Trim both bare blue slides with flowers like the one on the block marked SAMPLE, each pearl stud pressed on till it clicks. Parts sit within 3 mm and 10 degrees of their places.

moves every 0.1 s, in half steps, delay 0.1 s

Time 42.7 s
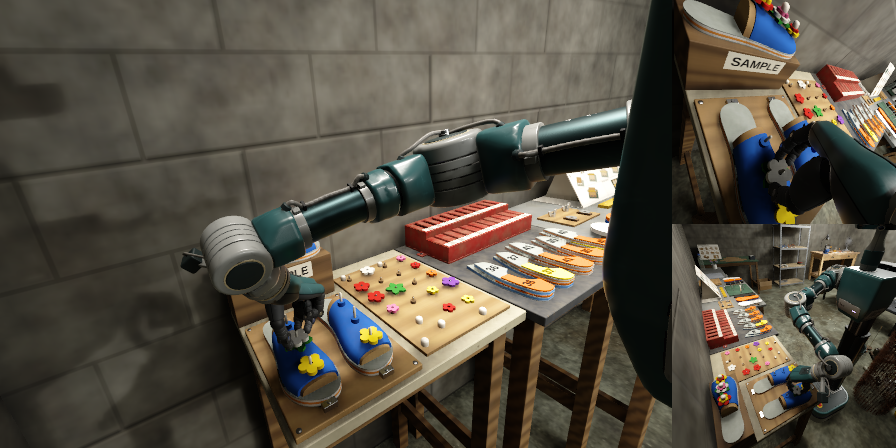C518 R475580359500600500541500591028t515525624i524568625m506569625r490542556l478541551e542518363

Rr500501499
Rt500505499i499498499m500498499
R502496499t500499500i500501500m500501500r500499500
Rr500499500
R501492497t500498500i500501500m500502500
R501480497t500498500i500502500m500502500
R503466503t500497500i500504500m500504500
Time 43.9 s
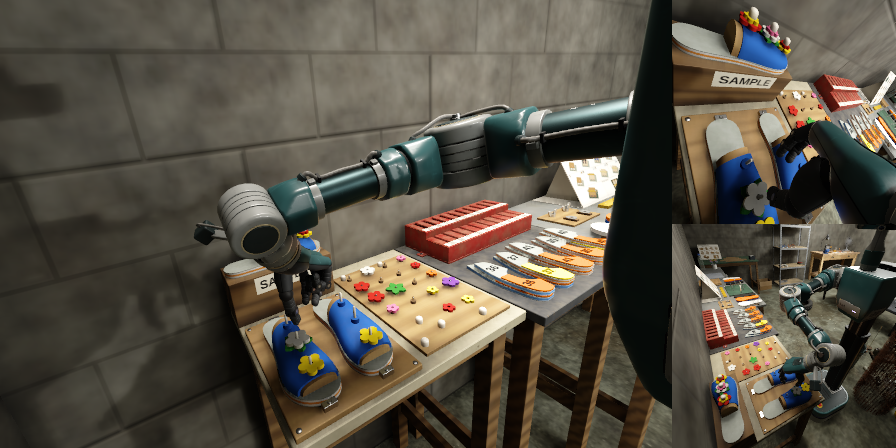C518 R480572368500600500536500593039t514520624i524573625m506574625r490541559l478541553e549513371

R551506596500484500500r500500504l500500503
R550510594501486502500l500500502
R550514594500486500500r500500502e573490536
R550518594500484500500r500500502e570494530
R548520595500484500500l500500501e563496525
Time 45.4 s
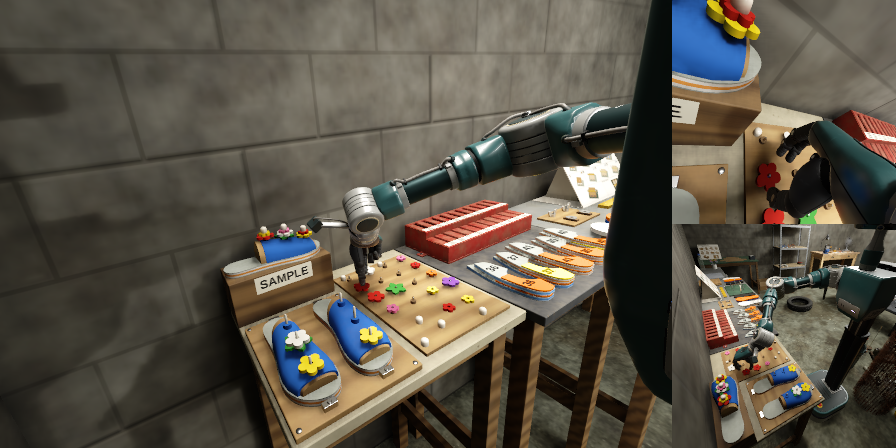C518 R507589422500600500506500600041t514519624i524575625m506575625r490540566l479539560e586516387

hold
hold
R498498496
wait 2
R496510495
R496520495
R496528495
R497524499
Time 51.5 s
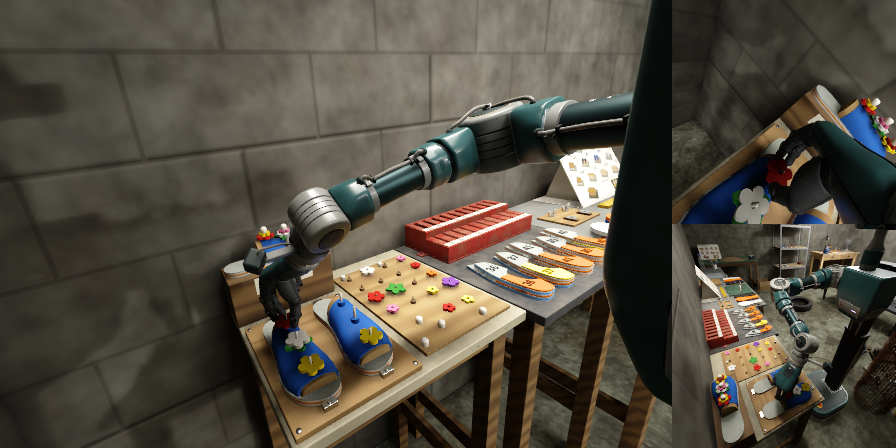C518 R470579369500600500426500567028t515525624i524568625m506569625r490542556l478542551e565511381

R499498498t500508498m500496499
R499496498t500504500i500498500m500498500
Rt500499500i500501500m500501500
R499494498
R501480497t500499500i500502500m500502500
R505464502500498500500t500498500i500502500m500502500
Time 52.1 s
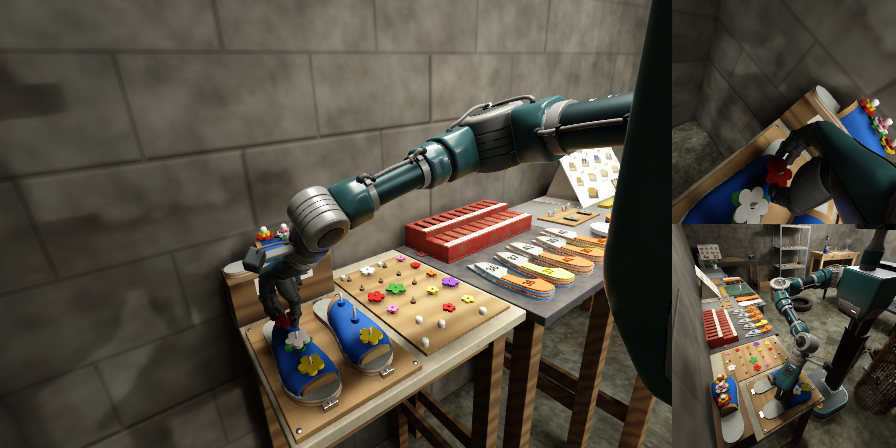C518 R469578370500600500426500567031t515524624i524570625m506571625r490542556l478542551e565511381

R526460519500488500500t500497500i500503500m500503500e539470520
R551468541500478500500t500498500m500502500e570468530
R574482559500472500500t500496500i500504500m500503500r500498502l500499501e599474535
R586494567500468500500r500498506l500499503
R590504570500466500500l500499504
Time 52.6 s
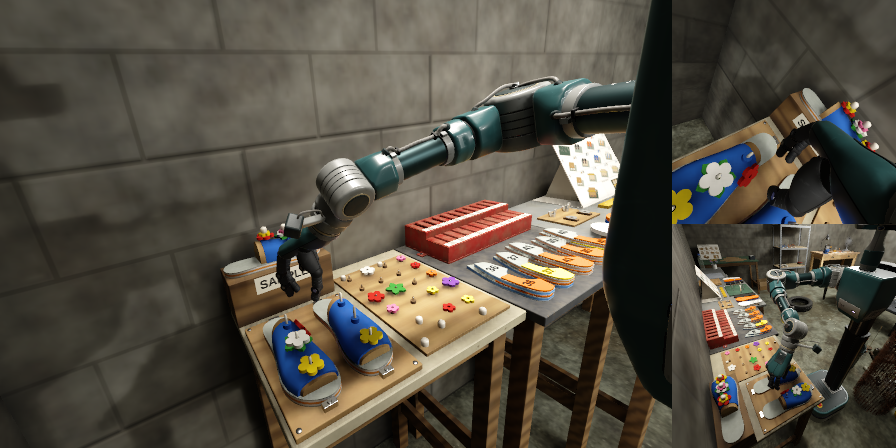C518 R481571379500600500416500555039t515520624i524574625m506574625r490541557l478541551e578504386

R588508570500466500500l501498506
R585512569500466500500m501500500r500500502
R585516569500466500500r500500502l501499504e590490502
R585520569499466498500r500500502l500500502
R585522569499466498500r500500502
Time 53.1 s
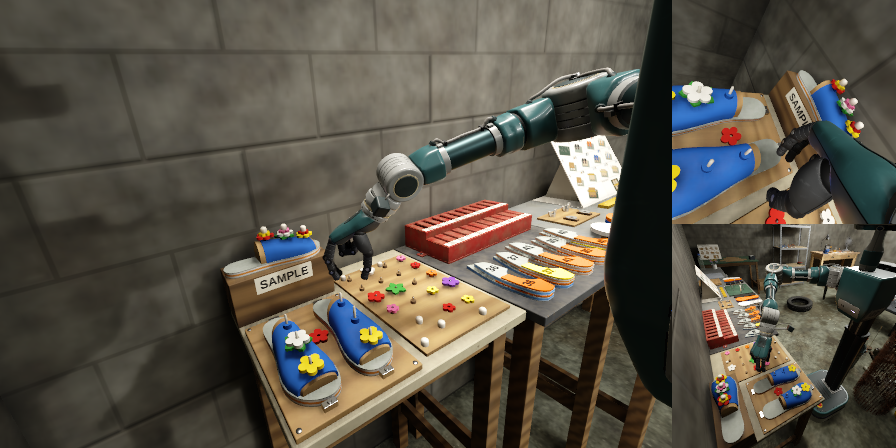C518 R503573397499600500404499527042t515518624i524575625m506575625r490540563l479539558e605503390

R585528568500466500500r500500502l500500501
R583534564500466500500r500500502
R573542555502468499500
R559546544502472499500
R535548526500480500500
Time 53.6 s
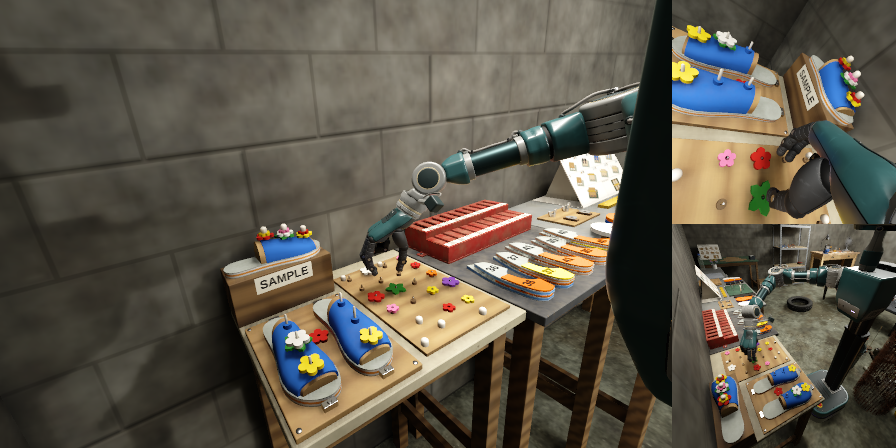C518 R522581413499600500400499502042t515518624i524575625m507575625r490540566l479539560e620510387

R516542511500488500500
R503526501
hold
hold
hold
R499508494e496500500
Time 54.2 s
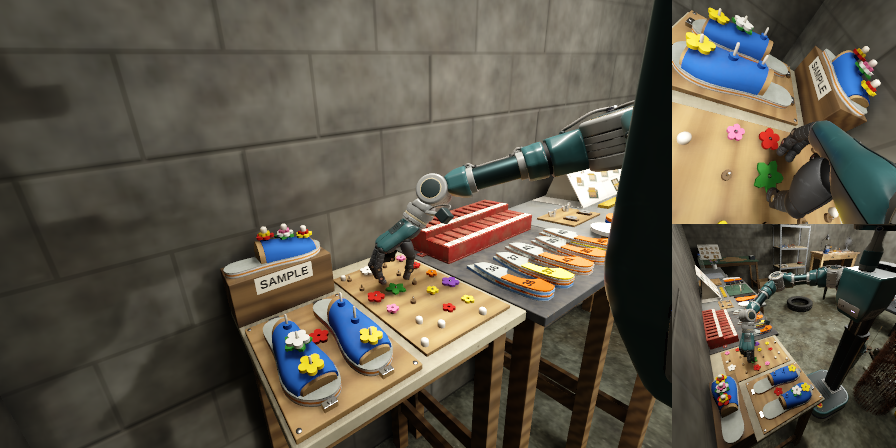C518 R526589417499600500400499492042t515518624i524575625m507575625r490540566l479539560e621517386

R499520492e492502501
R499526494e493512499
R500524496
R501516497
R499510498
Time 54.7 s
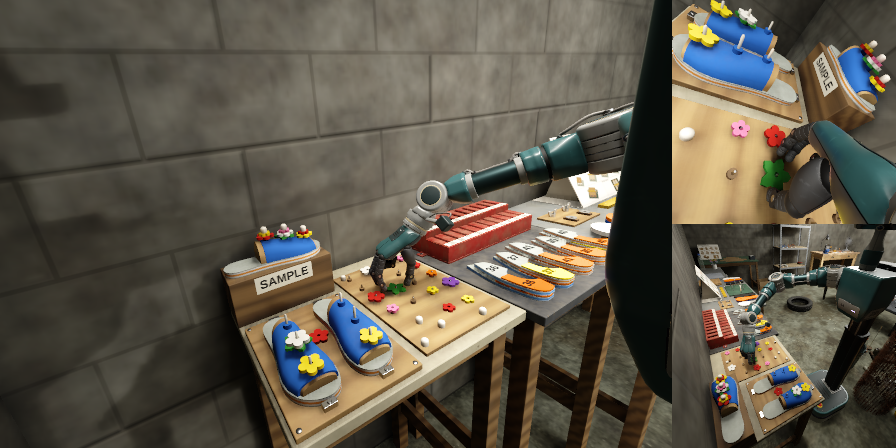C518 R526593416499600499400499492042t515518624i524575625m507575625r490540566l479539560e620518386

hold
hold
hold
Rt500506500i500494500m500494500
Rt500511500i500488500m500489500
Rt500512500i500487500m500488500
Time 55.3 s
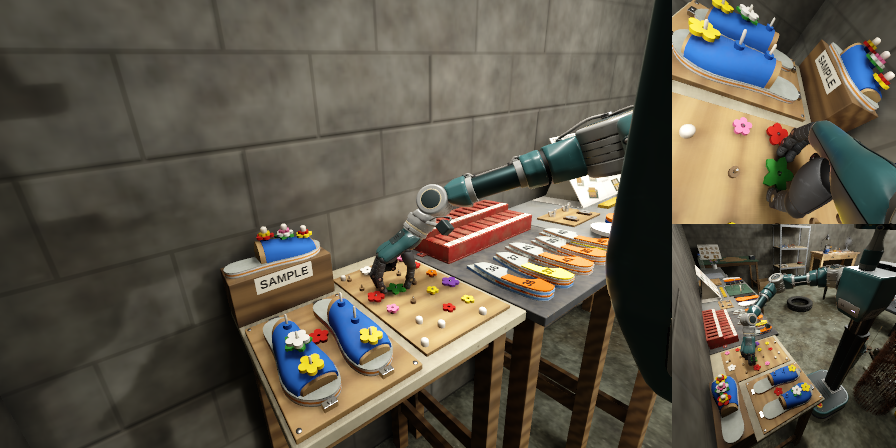C518 R527595416499600500400499492040t515519624i524574626m507574625r490540566l479539560e620519386

Rt501502499i499500499m500500499
Rt501507498i498500499m500500498r500500499l500500499
Rt502512496i498498498m499498497r500500497l501500497
Rt501511498
Ri499493499m500494499r500500497
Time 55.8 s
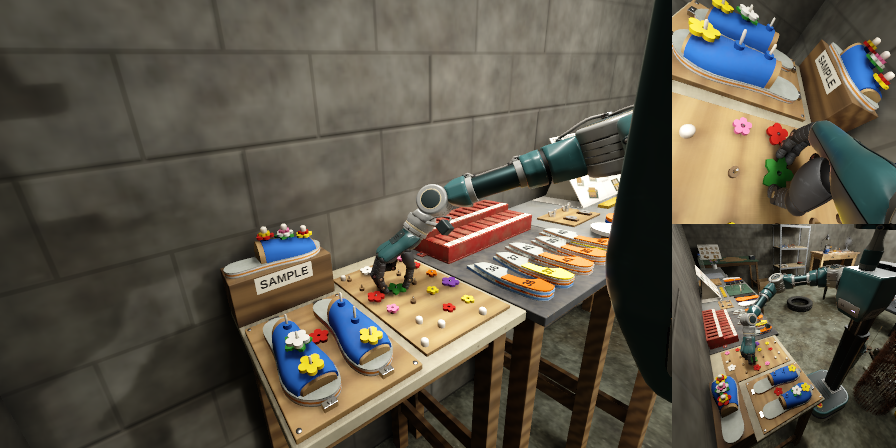C518 R527595416499600500400499492033t515523624i524571626m506571625r490540565l479539559e620519386

Rr500500497l501500497
hold
Ri499495499m500496499r500500497
R498488496r500500497l500500498
R498468496
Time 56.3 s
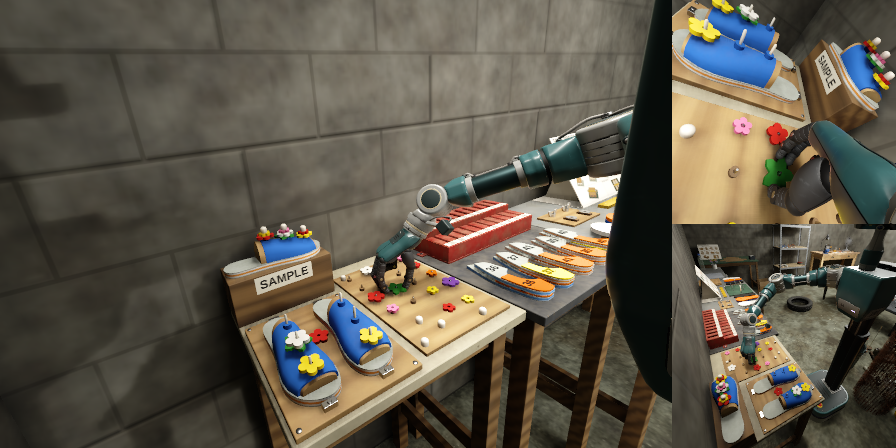C518 R527595416499600500400499492032t515522624i524570626m506570625r490540560l480539555e620519386

R492446486500502500500
R481432467500506500500t500511498r500501498l500501498
R467428445499508498500e501444508
R454434426499510498500e491446509
R445446415500510500500i500495499r499501499l500501499e475452509
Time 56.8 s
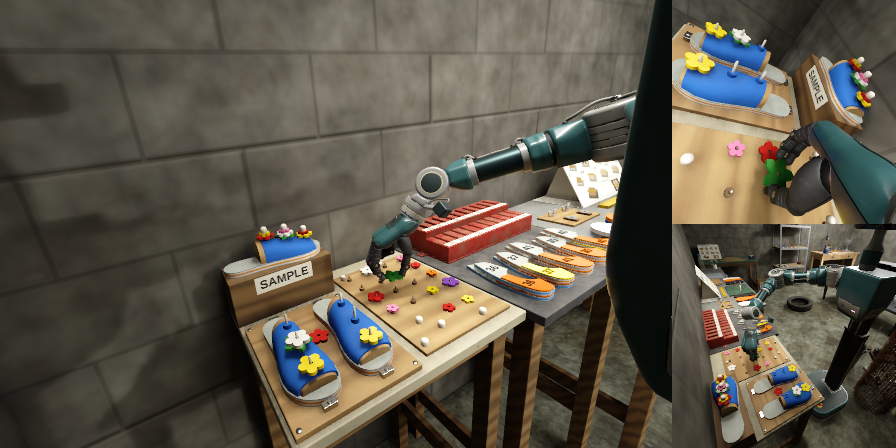C518 R523582411499600500400499495032t514523624i524570626m506570625r491541557l479540552e621511387

R441458406500510500500
R441468401500510500500
R440474400500510500500t501510498r500502499l500501500
R443480405500510500500
R446488412500510500500e443490505
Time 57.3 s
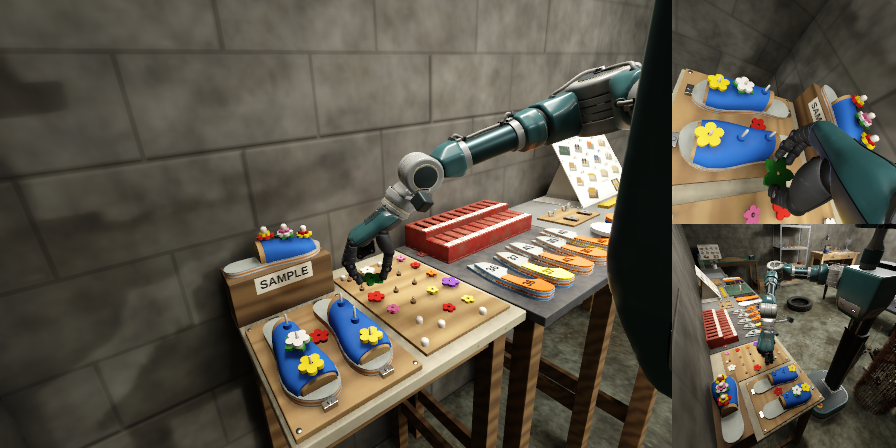C518 R509572388500600500400500504032t514523624i524570626m506570625r490542556l478541551e613501389

R459502431500508500500
R474518457500506500500
R488522479
R497512493
hold
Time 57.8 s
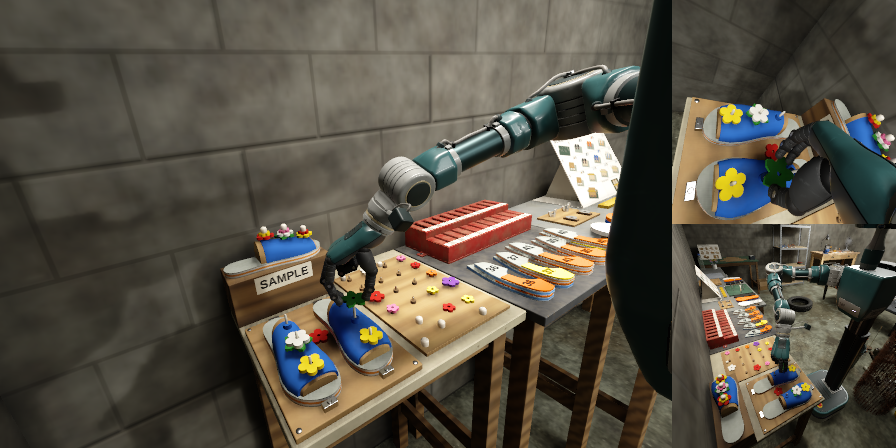C518 R500573374500600500401500510032t514523624i524570626m506570625r490543556l478542551e602502390

hold
R498500496
R498504496
R498510496
R499512498
R499512498
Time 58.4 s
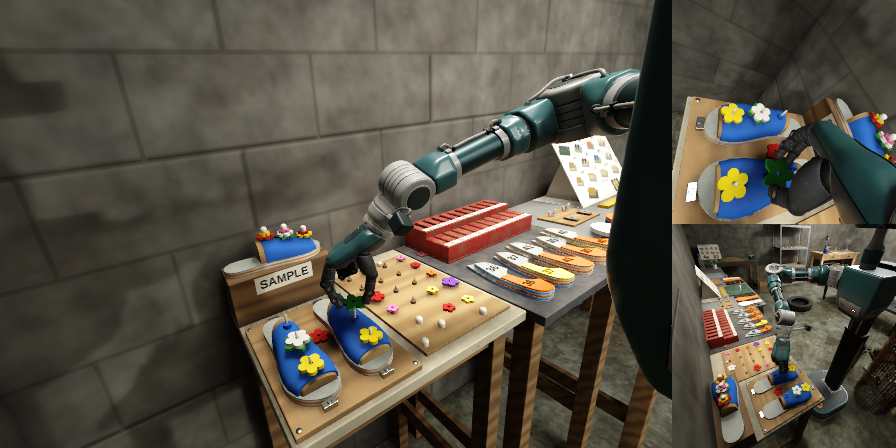C518 R500575373500600500401500510032t514523624i524570626m506570625r490543556l478542551e602503390

R499512498
R500512496
R498512496
R498510496
R499512498
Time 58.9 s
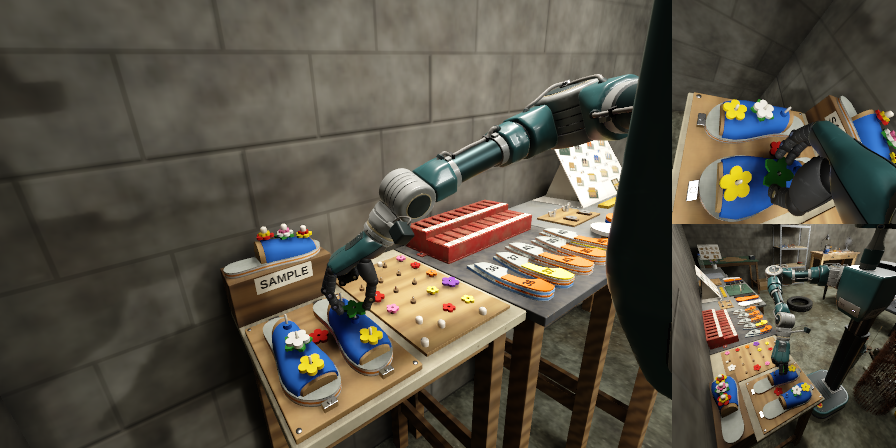C518 R500578373500600500401500510032t514523624i524570626m506570625r490543556l478542551e602505390

R501512497
R501512497
R499512498
R498512496
hold
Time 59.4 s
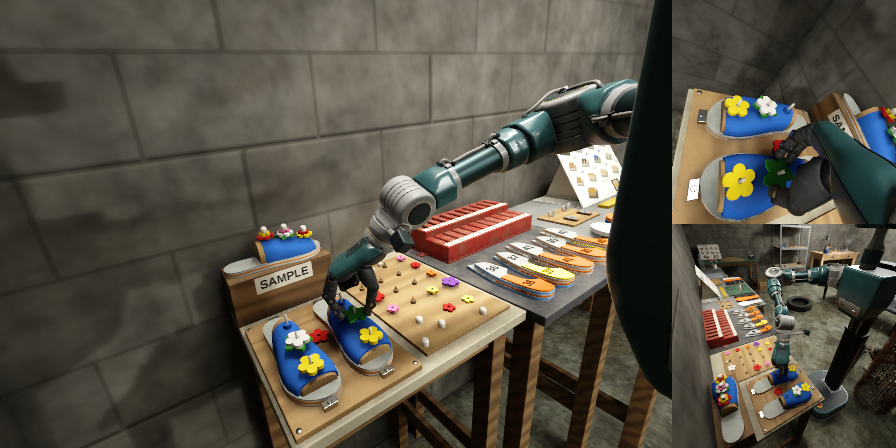C518 R500581373500600500401500510032t514523624i524570626m506570625r490543556l478542551e602508390

hold
hold
R499498498t500505499i499497499m500498499
Rt500499500i500499500m500499500
R499496498i500501500m500501500
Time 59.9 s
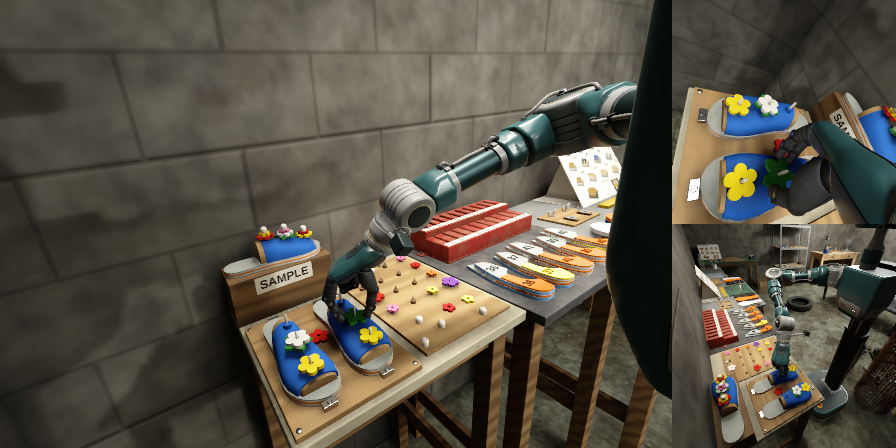C518 R500582373500600500401500510033t514523624i524571625m506571625r490543556l478542551e601508389

R501492497t500499500i500502500m500502500
R499478498t500499500i500503500m500503500e501482502
R500462500e501470502
R502448519500502500500
R506446543499506498500t501498500i500502500m500501500r500499504l501498502
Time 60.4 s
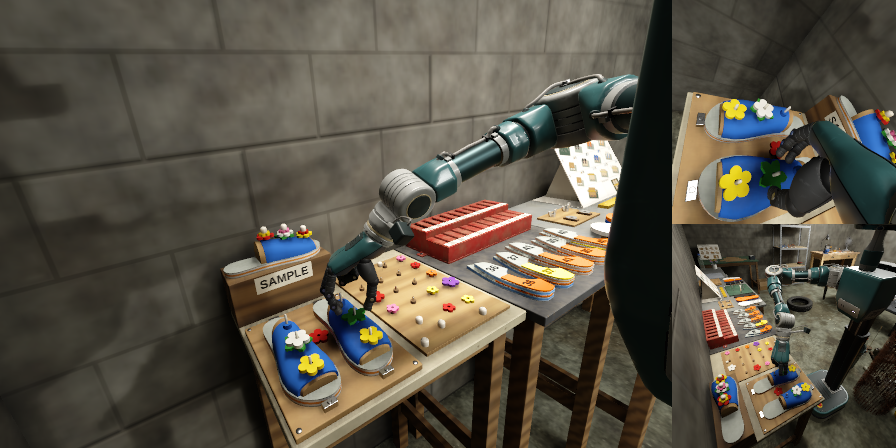C518 R501577374500600500401500510038t514520624i524573626m506574625r490543556l478542551e602505390

R511460574500508500500m500501500l500499503
R516482596500508500500i499501500r500498507l501498506
R519498607500508500500l500500504
R520506609500510500500r500500504l500499502
R519514607500510500500r500500502l500500502e507512501
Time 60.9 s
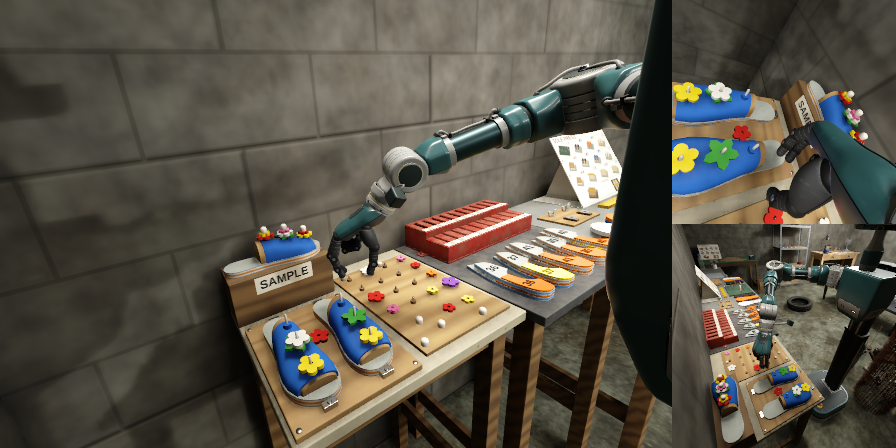C518 R504570396500600500401500517041t515519624i524575626m506575625r490541563l479540557e608500390

R519518607502510499500r500500502
R518520606502510499500
R520526605500510500500r500500502l500500501
R519532603500510500500r500499501
R518536599502508499500l500500501
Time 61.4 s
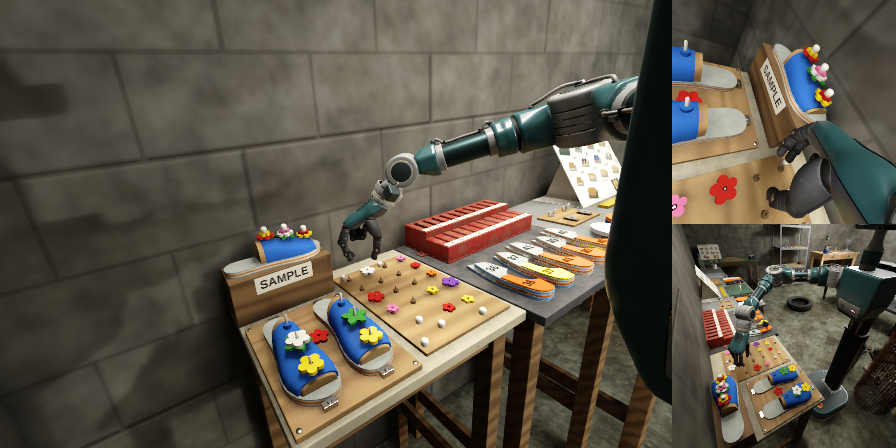C518 R509576424500600499403500526041t515519624i524575626m506575625r490541566l478540558e607506389

R515542588502508499500
R512546571502508499500l501499501
R510546542
R505540515503504501500e481524495
R501524502503502501500
